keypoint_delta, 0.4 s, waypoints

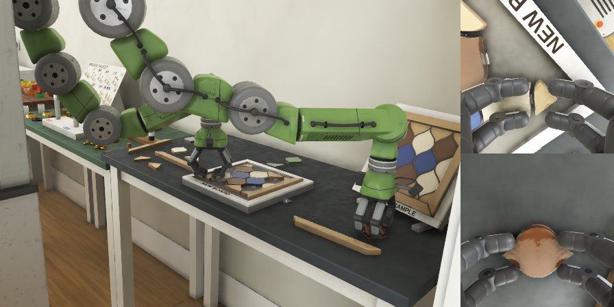R 346 457 928, 0 100 1, -59 1 -81, 38, tips 18 -28 131, 18 27 131, -18 27 131, -18 -27 131. L -47 436 1209, 0 100 0, -100 0 2, 16, tips 19 17 130, 18 -15 131, -18 -16 130, -18 16 131. Base. Camera 463, 1 29 96, 100 -3 0

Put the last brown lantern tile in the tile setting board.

R495476506492501488509500511t500505497i500491495m500490495r500510495 L499479506489500500511500502t500505500i500494500m500493500r500506500 B500500500
